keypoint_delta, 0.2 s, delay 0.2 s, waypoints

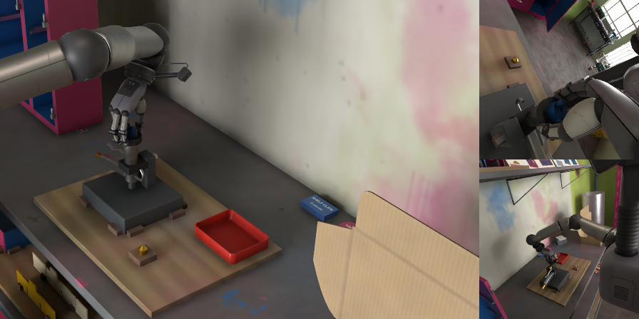R -189 816 1437, 0 100 0, -51 0 -86, 38, tips 13 14 105, 20 64 105, 6 64 105, -9 36 47. Base. Camera 1003, 2 51 86, 100 -4 0

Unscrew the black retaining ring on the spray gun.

R500499501451500488550500511t498516497i499491498m500493498r500499501 B500500500
